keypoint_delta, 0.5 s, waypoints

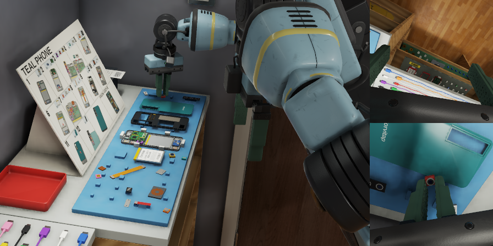R -22 696 1584, 0 100 0, -90 0 -44, 12. L 129 409 784, 0 100 0, 10 0 -99, 110. Base. Camera 744, 3 45 89, 100 -7 0

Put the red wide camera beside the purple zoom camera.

R459491345486500510513500492 L500500500 B500500500
